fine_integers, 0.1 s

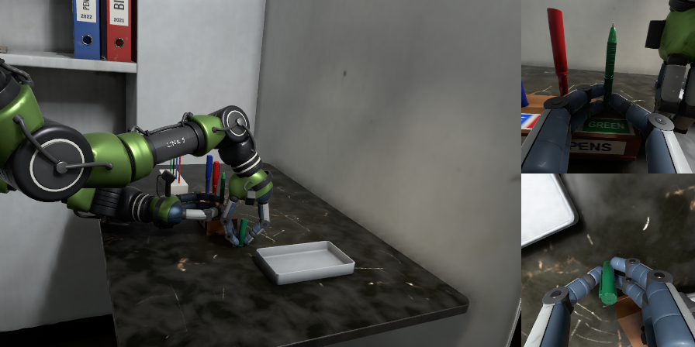R 595 55 778, -9 0 -100, -97 21 9, 3, tips 0 -11 146, 12 12 147, -12 6 146. L 564 143 814, 100 8 0, 8 -100 -1, 3, tips 0 9 144, 12 -11 147, -12 -11 146. Base. Camera 347 -709 1161, 33 90 -29, 95 -31 9
59511,5543,77806,19353,-23880,-925,322,0,-1122,14561,1151,1183,14732,-1151,637,14554,56411,14253,81367,-21723,-767,-21703,312,0,914,14393,1151,-1112,14670,-1151,-1105,14605,0,0,0

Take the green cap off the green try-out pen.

59441,5548,77635,19317,-23812,-976,405,0,-1222,14561,1151,1283,14732,-1152,698,14591,56369,14330,80735,-21828,-955,-21747,0,0,-1308,13110,1151,999,13654,-1152,771,13706,-1,-13,0
